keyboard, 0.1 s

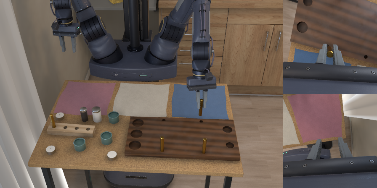R -356 789 1372, -1 100 -8, -98 0 18, 40. L 217 907 1090, 3 94 -34, -99 0 -10, 13. Base. Camera 1026, -2 61 79, 100 3 0

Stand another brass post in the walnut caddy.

L> d1 f4 x4
